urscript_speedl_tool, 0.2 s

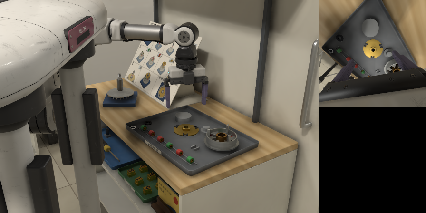R 81 451 1066, 1 100 0, 99 -1 17, 110. Base. Camera 558, 0 40 92, 100 1 0

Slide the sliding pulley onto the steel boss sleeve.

speedl(in_tool([-0.187, 0.120, 0.040, 0.04, -0.02, -0.37]), a=5)
rq_move(0)
set_base([0.000, 0.000, 0.00])
